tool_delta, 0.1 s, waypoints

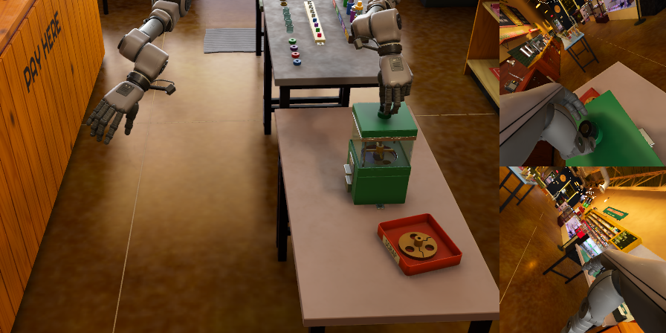R -358 894 1399, -36 90 -24, -35 -37 -86, 96, tips 15 -12 123, 26 105 124, 5 106 125, -16 106 122, -40 102 103. L 371 883 1520, 1 100 0, -14 0 99, 39, tips 15 -19 124, 23 -74 125, 5 -73 125, -11 -40 65, -27 -38 59. Base. Camera 1179, 0 58 81, 100 1 0

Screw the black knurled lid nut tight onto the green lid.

R500500500t500500500 L488489497499499499489t500500500i500500500m500500500r500500499l500500500 B500500500
